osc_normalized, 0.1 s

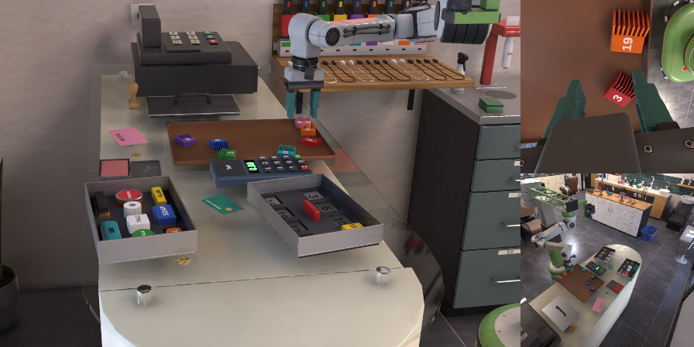R 602 -302 1076, 0 0 -100, -100 -7 0, 54. Base. Camera 1082 1466 1660, -19 -90 -38, -98 19 3

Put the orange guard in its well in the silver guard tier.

[-0.046, -0.053, -0.020, -0.001, -0.002, -0.097, -0.15, 0.000, 0.000, 0.000]
